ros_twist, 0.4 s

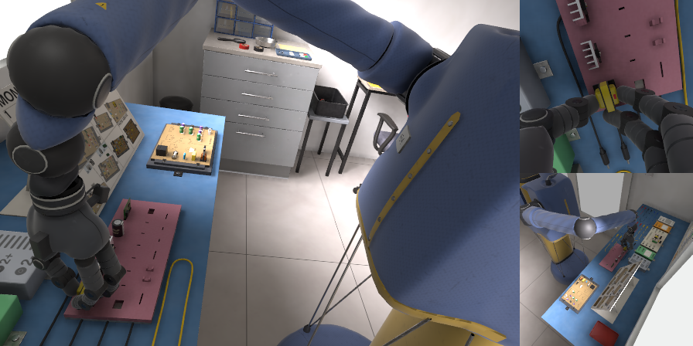R 669 263 50, -3 0 -100, -98 19 3, 10, tips 0 -19 176, 15 21 178, -15 6 176. Camera 427 577 531, 0 -84 -53, -98 -11 17

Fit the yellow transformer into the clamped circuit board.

twist: {linear: {x: -0.001, y: 0.000, z: 0.027}, angular: {x: 0.00, y: 0.00, z: 0.00}}
gripper: {position: 0.000}
thumb: {thumb_x: 0.000, thumb_y: 0.000, thumb_z: 0.000}
index: {index_x: 0.000, index_y: 0.000, index_z: 0.000}
middle: {middle_x: 0.000, middle_y: 0.000, middle_z: 0.000}
